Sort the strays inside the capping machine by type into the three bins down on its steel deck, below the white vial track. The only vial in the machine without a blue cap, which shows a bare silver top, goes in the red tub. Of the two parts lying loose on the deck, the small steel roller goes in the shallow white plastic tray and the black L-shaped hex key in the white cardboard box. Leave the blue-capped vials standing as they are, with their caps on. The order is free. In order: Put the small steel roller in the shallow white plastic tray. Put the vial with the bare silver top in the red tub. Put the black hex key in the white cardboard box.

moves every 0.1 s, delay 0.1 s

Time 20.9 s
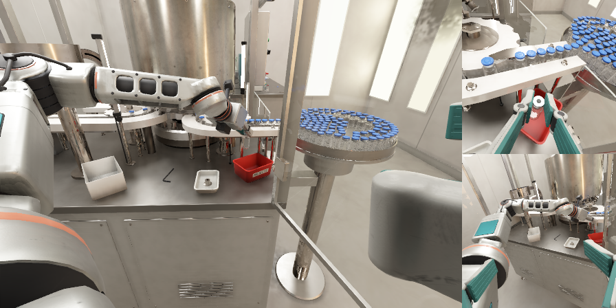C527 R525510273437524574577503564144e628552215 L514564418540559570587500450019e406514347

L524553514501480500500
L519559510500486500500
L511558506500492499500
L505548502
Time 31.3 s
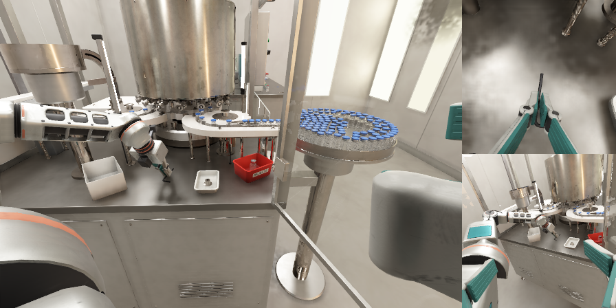C527 R526510273437524574577503564144e628552215 L436606420512587549597500475005e375524327

L497460489
L497466489
L498479492
L500491496499500500500
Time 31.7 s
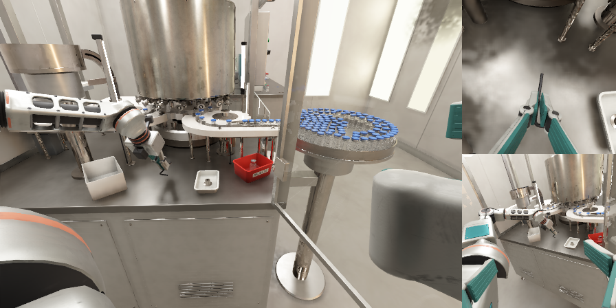C527 R525510273437524574577503564144e628552215 L435596418512586549597500475005e374519324

hold
hold
hold
L484492498500495500500
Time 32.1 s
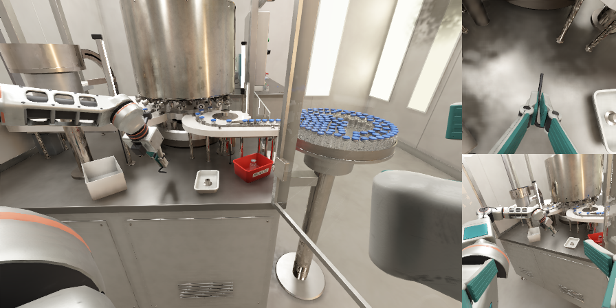C527 R526510273437524574577503564144e628552215 L435594417512587548597500475005e374517323

L468483495500489500500
L451475493500483500500
L442473491500480500500
L435478491500478500500
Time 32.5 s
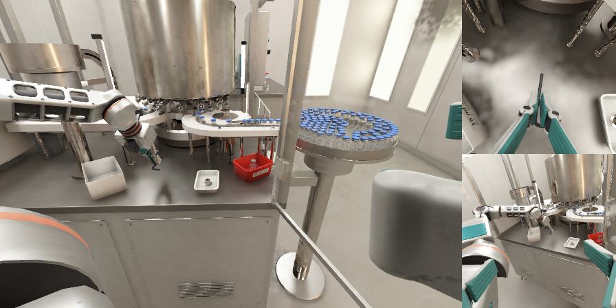C527 R525510273437524574577503564144e628552215 L427589416508586550599500485005e373513318

L431483491500478500500e492483470
L429487490500477500500e493486472
L430492488499478501500e494488475
L434502486499479501500
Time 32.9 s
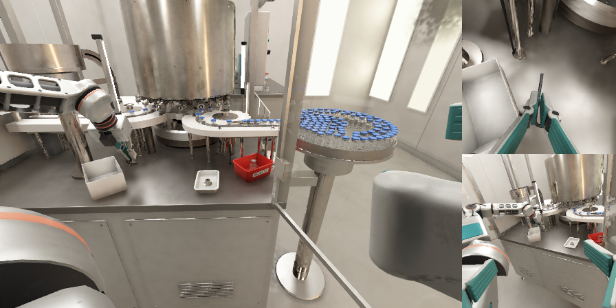C527 R526511274437524574577503564144e628552215 L406583413496586550600499509005e370507308

L442513486499481501500
L457530489500486501500
L474545493500491501500
L488550496
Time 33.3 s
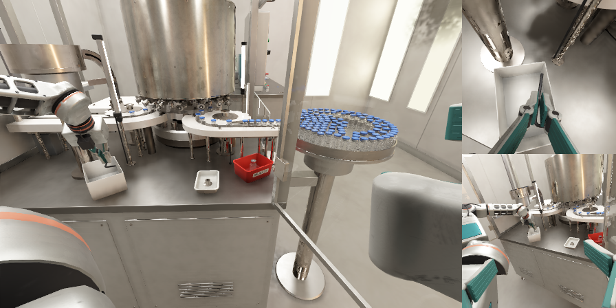C527 R526511274437524574577503564144e628552215 L385588409485587547595500531005e368506302

L496546498
L499535498
L500525499
L501515500500500500500
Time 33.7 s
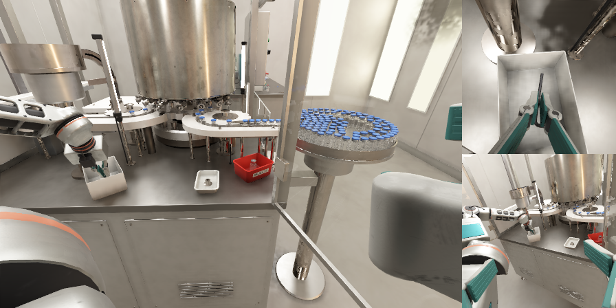C527 R526511274437524574577503564144e628552215 L383602408483587547594500534005e368510306

L500507500500500500512
hold
hold
hold
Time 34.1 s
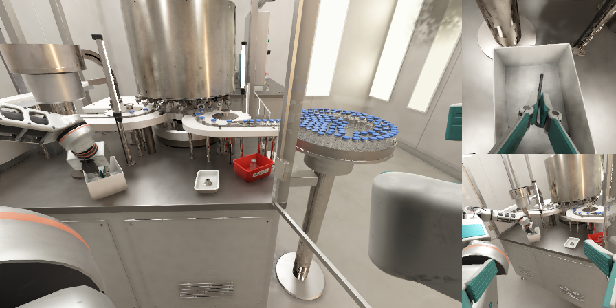C527 R526511274437524574577503564144e628552215 L383605408483587547594500534011e368510306

hold
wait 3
L500494500
L500488500
L500483500
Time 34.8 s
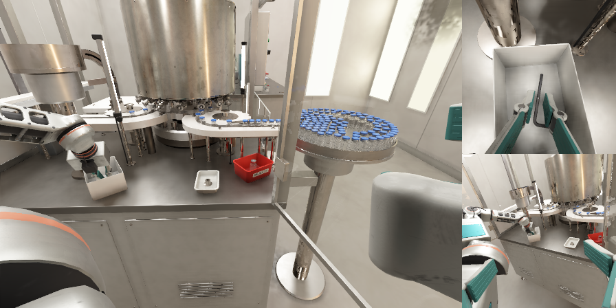C527 R526511274437524574577503564144e628552215 L383604408483587547594500534018e368510306

L500480500
L500479500
L500478500e500495493
L500477500
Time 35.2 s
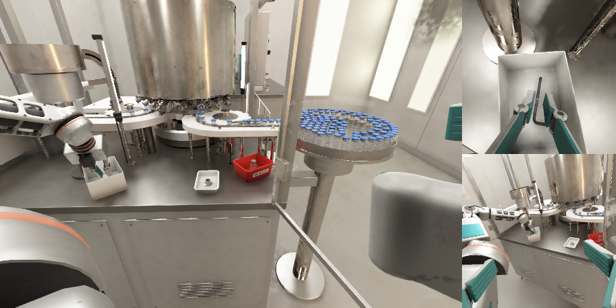C527 R526511274437524574577503564144e628552215 L383597408483587547594500534018e368507304

L500476499
L504470498
L510465494500500500540
L524462485500500500540
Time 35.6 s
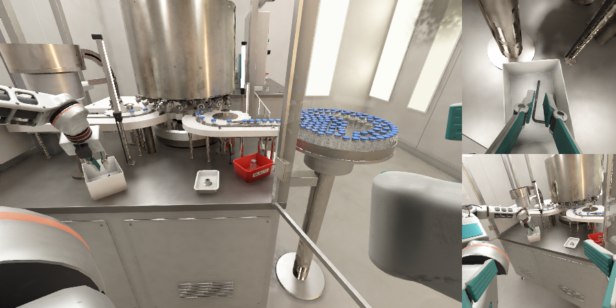C527 R526511274437524574577503564144e628552215 L383590407483587547594500534018e368505302

L538463475500500500540
L549467468500500500540
L553471465500500500524
L548478468e506487490
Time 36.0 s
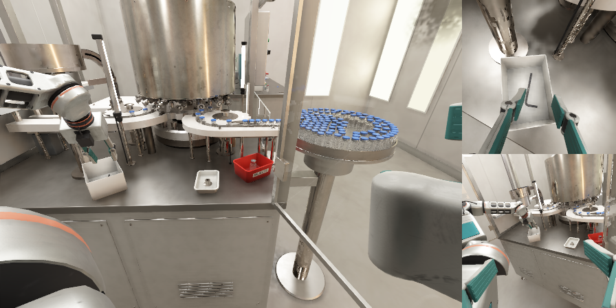C527 R526511274437524574577503564144e628552215 L394578401483586548594500534059e371498296

L539483474e498499495
L525490484e495506499
L512495492
L505499497
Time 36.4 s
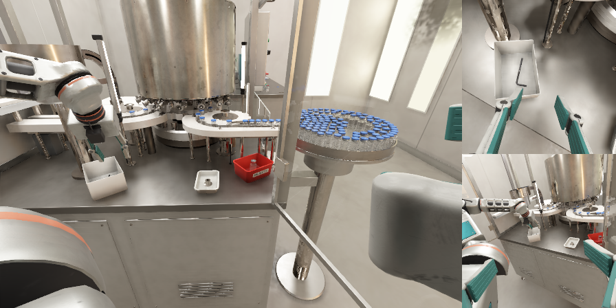C527 R526511274437524574577503564144e628553215 L408572392483586548594500534060e371496294

hold
hold
hold
hold
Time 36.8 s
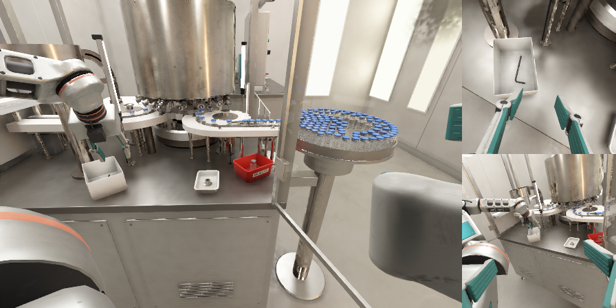C527 R526511274437524574577503564144e628552215 L409571391483586547594500534060e371496294

hold
hold
hold
hold
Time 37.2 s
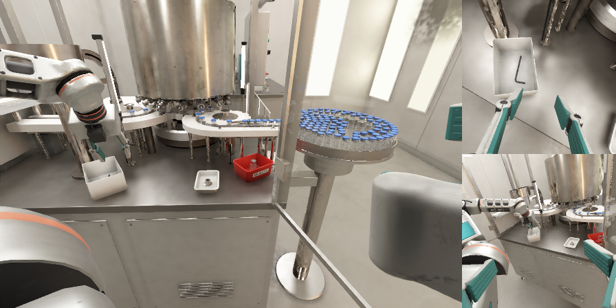C527 R526511274437524574577503564144e628552215 L409571391483586547594500534060e371496294

hold
hold
hold
hold
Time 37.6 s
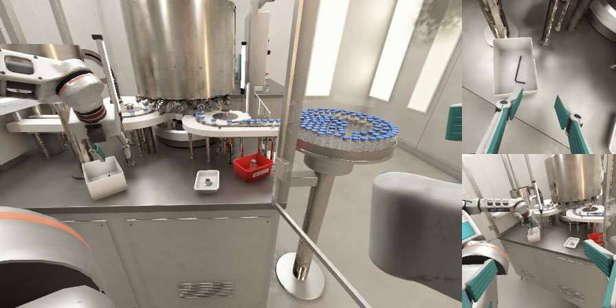C527 R526511274437524574577503564144e628552215 L409571391483586547594500534060e371496294

done
